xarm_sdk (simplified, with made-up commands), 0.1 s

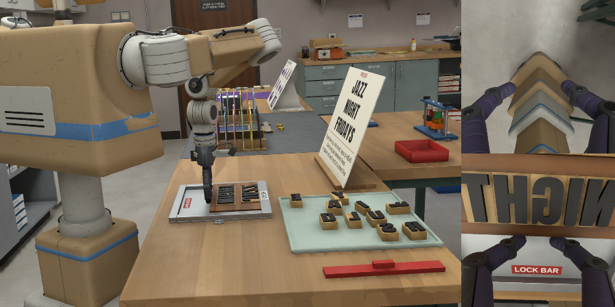R 298 -168 24, 0 0 -100, -86 -51 0, 29, tips 0 -23 146, 0 22 147. L 299 300 117, 0 1 -100, 71 -70 0, 56, tips 0 37 146, 0 -36 147. Base. Camera -758 -905 467, 82 51 -25, 52 -86 -6
right.set_servo_cartesian([297.6, -167.8, 23.7, 180.0, -0.1, -59.4])
right.set_gripper_position(194)
right.move_thumb(0.0, -23.2, 146.5)
right.move_index(0.0, 22.1, 147.0)
left.set_servo_cartesian([298.8, 299.8, 116.8, -179.9, -0.3, 45.4])
left.set_gripper_position(376)
left.move_thumb(0.0, 36.6, 145.8)
left.move_index(0.0, -35.8, 146.5)
base.move(0.0, 0.0, 0.0)

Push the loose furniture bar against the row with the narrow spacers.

right.set_servo_cartesian([295.9, -165.8, 40.2, 180.0, -0.1, -59.4])
right.set_gripper_position(457)
right.move_thumb(0.0, -44.4, 145.0)
right.move_index(0.0, 40.7, 146.1)
left.set_servo_cartesian([298.8, 299.9, 116.8, -179.9, -0.4, 45.4])
left.set_gripper_position(377)
left.move_thumb(0.0, 36.5, 146.2)
left.move_index(0.0, -36.2, 146.6)
base.move(-0.2, -0.1, 0.0)
